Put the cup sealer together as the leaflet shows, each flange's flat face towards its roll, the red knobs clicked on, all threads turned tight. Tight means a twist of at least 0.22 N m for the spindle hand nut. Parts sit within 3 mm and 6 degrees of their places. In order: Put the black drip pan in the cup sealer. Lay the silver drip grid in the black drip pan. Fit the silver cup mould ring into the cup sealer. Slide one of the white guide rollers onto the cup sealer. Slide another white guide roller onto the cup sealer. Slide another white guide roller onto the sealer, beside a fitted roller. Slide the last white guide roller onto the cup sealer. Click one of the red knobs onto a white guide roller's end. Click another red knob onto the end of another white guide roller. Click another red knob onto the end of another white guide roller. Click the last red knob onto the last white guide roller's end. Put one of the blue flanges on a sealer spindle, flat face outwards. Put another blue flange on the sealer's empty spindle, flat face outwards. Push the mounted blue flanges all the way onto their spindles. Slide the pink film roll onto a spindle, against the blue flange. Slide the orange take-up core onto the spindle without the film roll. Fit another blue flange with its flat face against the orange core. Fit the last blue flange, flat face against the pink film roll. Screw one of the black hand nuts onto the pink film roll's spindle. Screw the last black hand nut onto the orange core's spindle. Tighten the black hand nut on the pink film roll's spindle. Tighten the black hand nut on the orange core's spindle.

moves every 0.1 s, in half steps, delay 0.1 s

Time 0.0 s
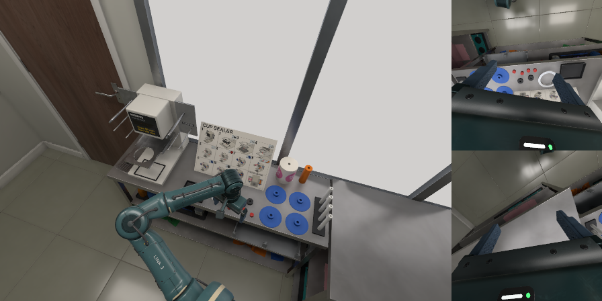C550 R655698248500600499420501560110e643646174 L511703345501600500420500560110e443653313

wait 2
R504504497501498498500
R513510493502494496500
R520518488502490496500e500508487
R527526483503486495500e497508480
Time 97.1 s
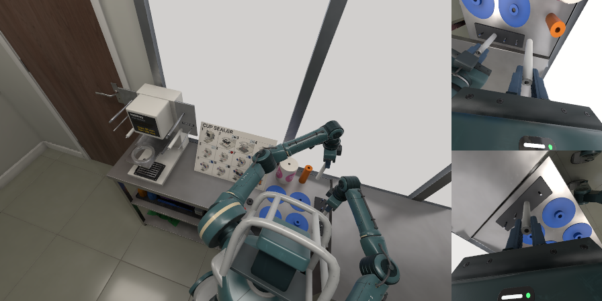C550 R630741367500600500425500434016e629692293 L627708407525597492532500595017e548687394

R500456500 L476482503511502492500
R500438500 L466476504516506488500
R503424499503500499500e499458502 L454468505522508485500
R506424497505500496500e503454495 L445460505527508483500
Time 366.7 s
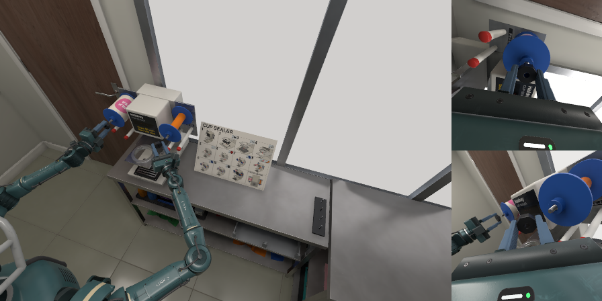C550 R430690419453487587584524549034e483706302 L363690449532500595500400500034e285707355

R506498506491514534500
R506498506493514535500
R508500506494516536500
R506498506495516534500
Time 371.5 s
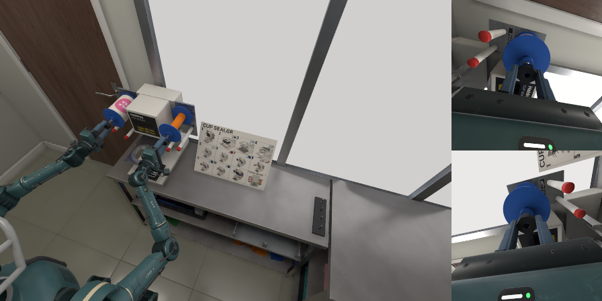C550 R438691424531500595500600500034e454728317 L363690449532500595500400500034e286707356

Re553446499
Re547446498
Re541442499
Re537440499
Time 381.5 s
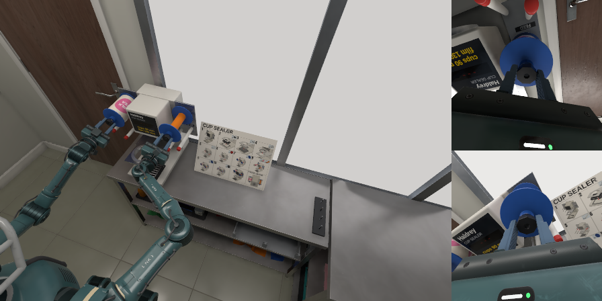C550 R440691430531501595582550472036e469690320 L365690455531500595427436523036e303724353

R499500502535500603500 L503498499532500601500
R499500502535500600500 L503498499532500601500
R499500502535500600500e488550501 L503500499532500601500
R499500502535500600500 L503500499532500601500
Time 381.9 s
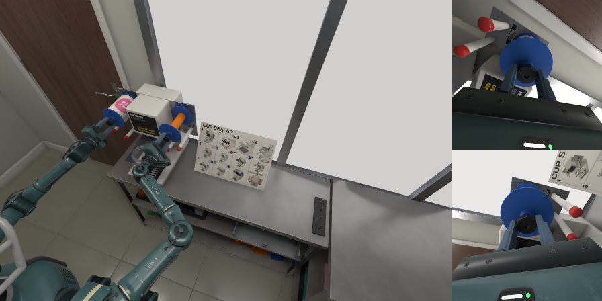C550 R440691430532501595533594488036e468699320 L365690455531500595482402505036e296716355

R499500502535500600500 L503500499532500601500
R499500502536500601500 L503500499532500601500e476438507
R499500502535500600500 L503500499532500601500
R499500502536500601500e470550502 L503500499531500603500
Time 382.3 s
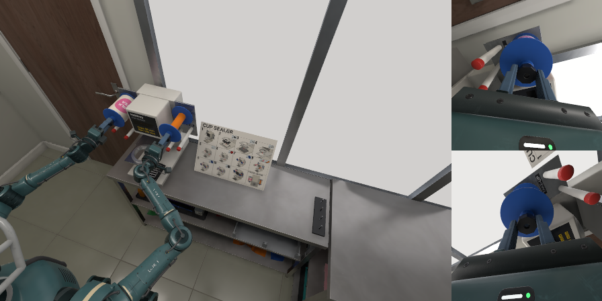C550 R440691430531501595461591512036e464711320 L365690455531499595553417482036e290704357

R499498502535500600500 L503500499532498601500
R499498502534500602500 L503500499532498601500
R499498502534500602500 L503500499532498601500
R500498500535500600500e449544502 L503502499532500601500
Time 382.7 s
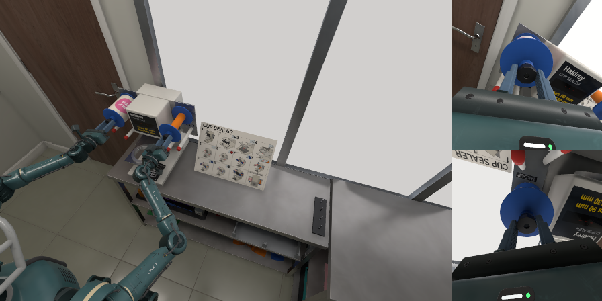C550 R440691430531500595411535529036e457722320 L365690455531500595593481469036e288692358

R500498500535502600500 L503502499534500602500
R500498500534502602500 L503502499534500602500
R500498500534500602500e435536503 L503502499532500601500e516440495
R500498500534500602500 L502502501534500602500
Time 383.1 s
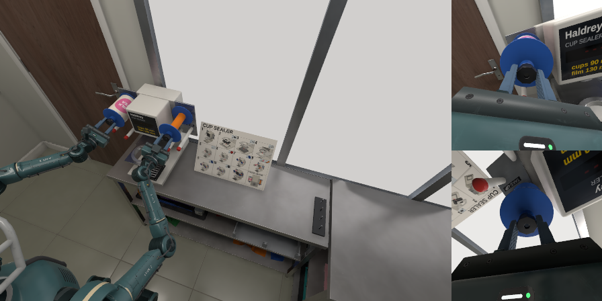C550 R440691430531500595414459529036e445731320 L365690455531500595579556474036e289680358

R500498500533500599500 L502502501533500599500
R500498500534500602500e422516501 L500502500534500602500
R500498500531502594500 L500502500531500594500
R502500501520502561500 L500500500520498561500
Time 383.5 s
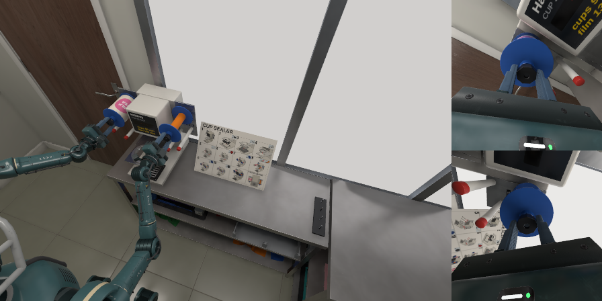C550 R440690430532500595466406511036e429737320 L365690455531500595518598493036e293668356

R502500501508500523500 L500500500
L500500500501500503500
L500500500500500500500
hold
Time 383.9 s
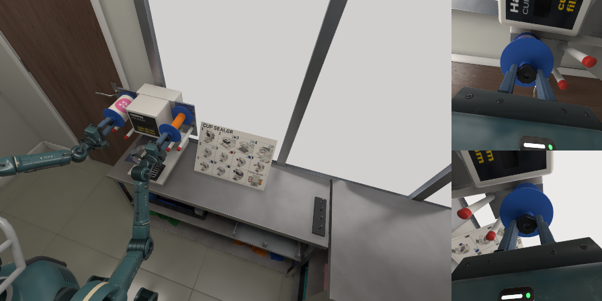C550 R440690430532500595494400502036e422737320 L365690455531501595491600502036e296664356

hold
R500500500499500497513 L500500500500500500513
hold
R500500500
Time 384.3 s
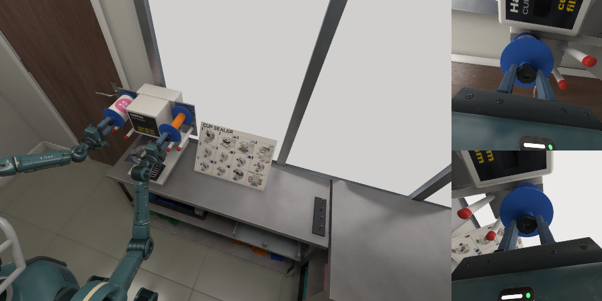C550 R440690430532500595493400502039e422737320 L365690455531501595491600502042e296664356

hold
hold
R500500500491500470500 L500500500491500470500
R500500500476500430500e562494499 L500500500477500429500
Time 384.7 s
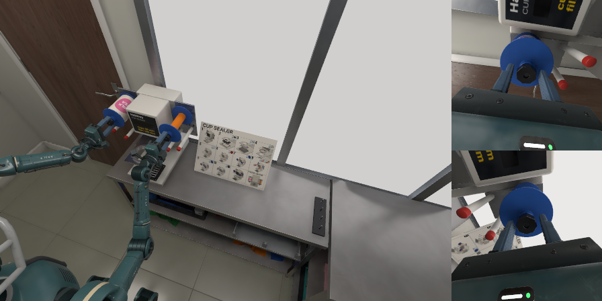C550 R440690430532500595493400502049e423737320 L365690455531501595491600502049e296664356

R500500500469500406500 L499500502469500406500
R500502500465500400500 L500498500467500401500
R500500500465500400500e575472500 L500498500468500399500
R500500500465500400500 L500500500468500399500
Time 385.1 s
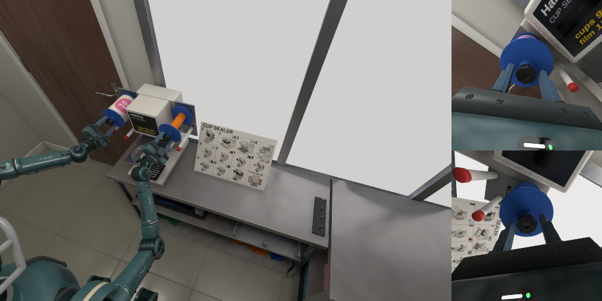C550 R440690430532500595438425521049e436735320 L365690455531501595550585483049e291674357

R502502501467500401500e569460498 L499500502468500399500
R500500500467500401500 L497500501468500399500
R500500500465500400500 L498500499468500399500
R500500500464500401500 L500500500469500402500
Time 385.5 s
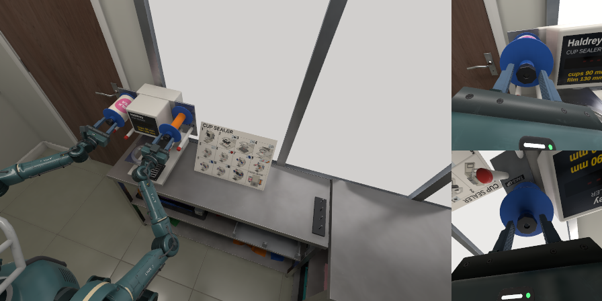C550 R440690430532499595405494532049e451727320 L365690455531500595593522470049e288686358

R500498500465500400500e550446500 L500500500468500399500e503550499
R500498500465498400500 L500500500468500399500
R500500500465498400500 L500500500468500399500
R500500500466500398500 L500500500468500399500
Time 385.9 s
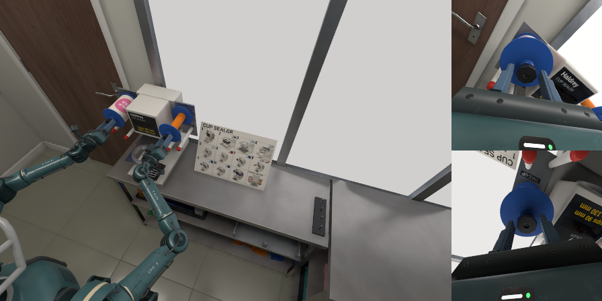C550 R440691430531500595435573521049e463713320 L365690455531500595576439476049e289700358

R500500500467500401500e525444500 L500500500467500401500
R500498500465500400500 L500500500468500399500
R500498500465500400500 L500500500468500399500
R499502502467500401500 L500502500467500401500
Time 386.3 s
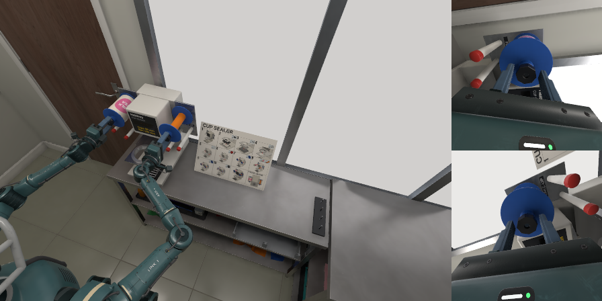C550 R440690430531500595494600502049e467704320 L365689455531500595522403493049e292709357

R500500500465500400500e512442499 L500502500468500399500
R498498499465500400500 L503502499468500399500
R500498500466500398500 L502500501468500399500
R499500502465500400500 L500498500467500401500
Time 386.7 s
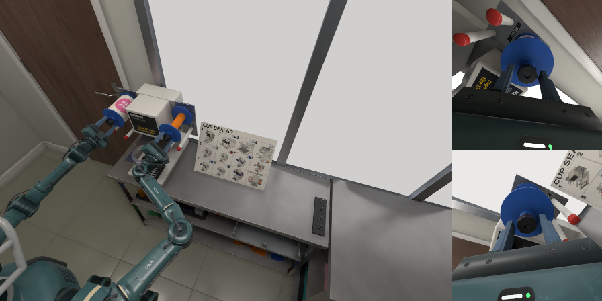C550 R440691430531500595562575479049e469693320 L365690455531500595450415517049e300721354

R500500500465500400500 L500502500468500399500
R498500499465500400500e493442501 L501500498468498399500e560534478
R500502500476500430500 L500500500476498430500
R500498500489500469500 L500500500491500470500
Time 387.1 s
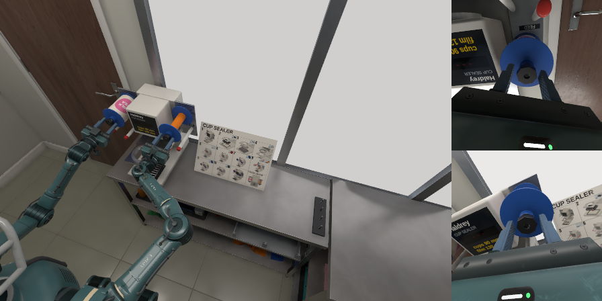C550 R440691430532501595595507469049e468682320 L365690455531500595408477530049e312730350

L500502500498500495500
R497500501500500500460 L500500500500500500460
R498500499500500500460 L500498500502500501460
R500500500500500500460 L500498500502500501460
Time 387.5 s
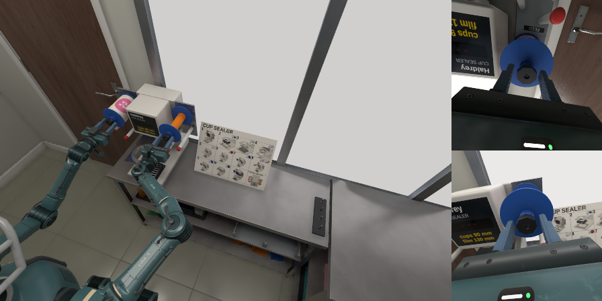C550 R440691431532501595595493469046e468680320 L365690455531500595405491531045e314731349

R500500500500500500463 L500500500500500500490
R500500500501500503500 L500500500499500502490
R499500502511498531500 L500500500509500530490
R499500502524498570500 L500500500523500571500
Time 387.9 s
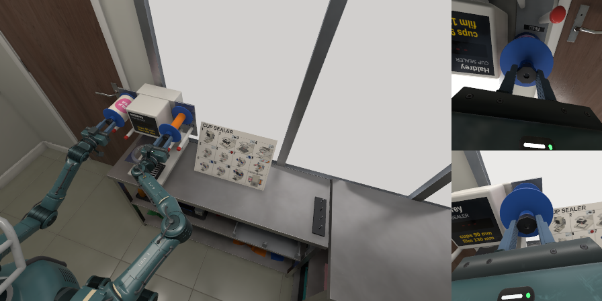C550 R440691430532501595595493468036e468680320 L365690455531500595405491531036e314730349

R499500502531500594500 L502500501531500594500
R499500502534500602500e503550499 L502500501534500602500
R499500502535500603500 L502498501534500602500
R499500502535500603500 L502498501532500601500
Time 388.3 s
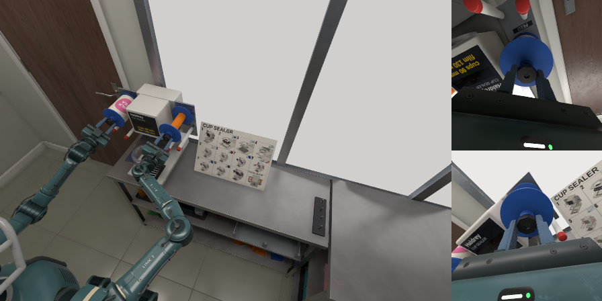C550 R440691430532501595580553473036e469689320 L365690455531500595429433523036e303724353

R499500502534498602500 L502500501532500601500
R499500502535498600500e491552500 L503500499532500601500
R497500501535500603500 L503500499532500601500
R497500501535500600500 L503500499532500601500
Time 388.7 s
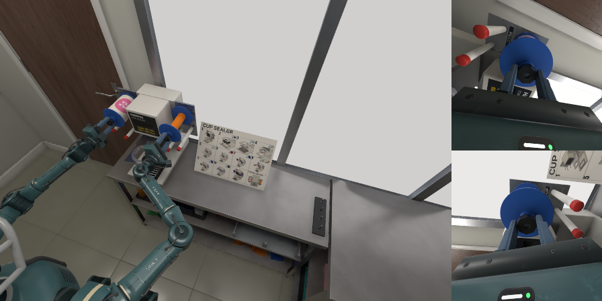C550 R440691430531501595520598493035e468701320 L365690455531500595496400501036e294713356

R497500501535500603500e479552500 L503500499532500601500
R499500502536500601500 L503500499532500601500
R499500502535500600500 L503500499532500601500
R499498502535500600500 L503500499532500601500
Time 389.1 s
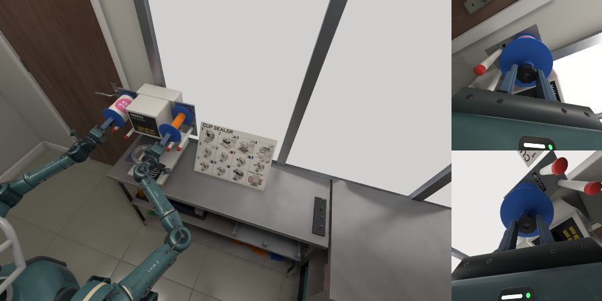C550 R440691430531500595449584517035e463712320 L365690455531499595564426479036e289702358

R499498502535500603500e461550502 L503500499532498601500
R499498502534500602500 L503500499532498601500
R499498502535500600500 L503500499532498601500e503436499
R499498502535500600500 L503500499534500602500
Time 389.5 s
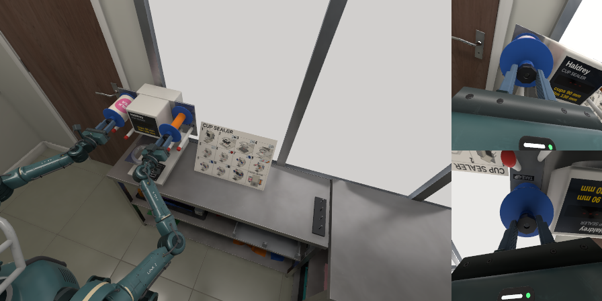C550 R440691431531500595407522531035e455723320 L365690455531500595595495469036e288690358

R499498502535500600500 L503502499534500602500
R499498502535500600500e437534503 L503502499533500599500
R499498502535500600500 L502502501533500599500
R499498502534500602500 L502502501534500602500
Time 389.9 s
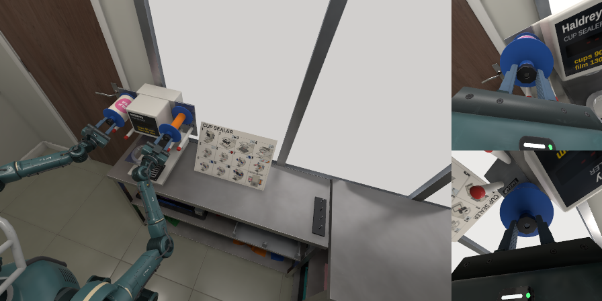C550 R440691431532500595420447527035e443732320 L365690455531500595571567477036e290677358

R500498500534500602500e424520502 L502502501534500602500
R500498500534500598500 L502502501531500598500
R500498500525500572500 L500500500523498571500
R500500500511500531500 L500500500510498533500
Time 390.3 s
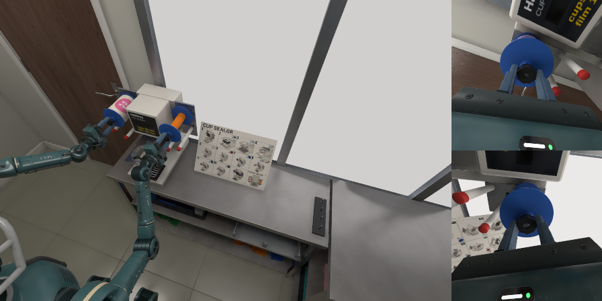C550 R440690431532500595479402507035e427737320 L365690455531501595505600498036e295666356

hold
R500500500500500500500 L500500500500500500500
hold
hold
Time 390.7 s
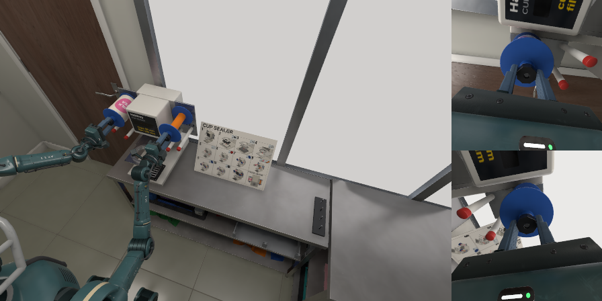C550 R440690431532500595493400502035e423737320 L365690455531500595491600502036e296664356

hold
hold
R500500500500500500514 L500500500500500500513
hold
